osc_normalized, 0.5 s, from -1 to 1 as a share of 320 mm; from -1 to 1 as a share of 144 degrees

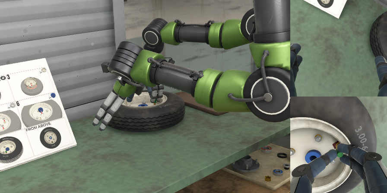R 650 -56 97, -14 6 -99, -93 33 15, 1, tips 0 -11 146, 12 6 146, -12 9 147. L 509 220 152, 58 0 -81, 28 -94 20, 126, tips 0 76 145, 12 -74 147, -12 -74 146. Base. Camera -344 849 505, 72 -63 -29, -66 -75 -4

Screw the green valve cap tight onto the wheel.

[-0.008, -0.006, 0.000, -0.001, -0.001, -0.426, 1.00, 0.000, 0.000, 0.000, 0.000, -0.003, -0.003, 0.000, -0.003, -0.003, 0.000, 0.000, 0.000, 0.000, 0.000, 0.000, -1.00, 0.000, 0.000, 0.000, 0.000, 0.000, 0.000, 0.000, 0.000, 0.000, 0.000, 0.000, 0.000]
